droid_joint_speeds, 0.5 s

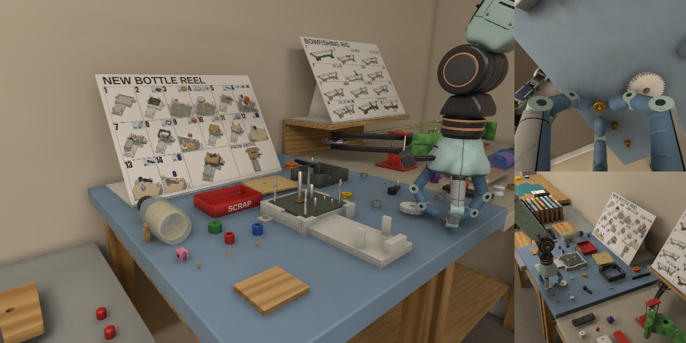R joints 22 27 117 5 29 56, 390 -164 7, 1 -1 -100, 12 -99 1, 28, tips 0 -22 133, 19 11 132, -19 11 133. Torso joints 283. Base. Camera 412 456 243, 48 -84 -26, -87 -50 -1

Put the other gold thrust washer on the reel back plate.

[0.00, 0.00, 0.00, 0.00, 0.00, 0.00, 0.90, 0.000, 0.016, 0.000, -0.013, -0.007, 0.000, 0.014, -0.009, 0.000, 0.000, 0.000, 0.000, 0.000]
